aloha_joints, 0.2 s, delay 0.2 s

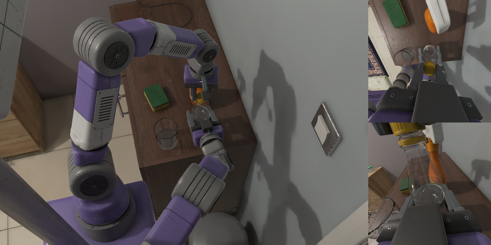R joints -44 89 -6 75 -59 -51 21, 364 411 92, -2 97 -23, 100 2 0, 61. L joints 5 13 -26 110 -16 49 54, 364 394 220, 0 0 -100, 96 -29 0, 31. Torso joints 254. Camera 185 -251 1204, 9 50 -86, 97 -23 -2
[0.080, 0.232, -0.447, 1.918, -0.276, 0.855, 0.936, 0.33, -0.762, 1.549, -0.099, 1.311, -1.035, -0.896, 0.363, 0.65, 0.254]

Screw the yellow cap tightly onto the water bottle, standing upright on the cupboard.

[0.191, 0.228, -0.322, 1.916, -0.316, 0.862, 0.141, 0.26, -0.763, 1.548, -0.099, 1.312, -1.035, -0.897, 0.359, 0.60, 0.254]
